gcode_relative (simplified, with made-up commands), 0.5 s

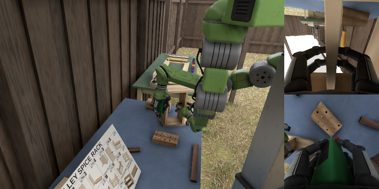R 491 205 191, 1 2 -100, -16 99 2, 18, tips 20 -16 145, 18 18 145, -18 18 146, -18 -18 145. L 607 -22 139, 99 -13 1, 13 99 0, 9, tips 19 12 130, 18 -13 130, -18 -13 130, -18 13 130. Base. Camera -431 646 790, 85 -30 -43, -32 -95 3

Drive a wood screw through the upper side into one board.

T1 G91 G1 X-0.6 Y-0.4 Z-21.0 A-0.3 B-0.3 C0.0 S2.9
T2 G91 G1 X0.0 Y0.0 Z0.0 A0.0 B0.0 C0.0 S0.0
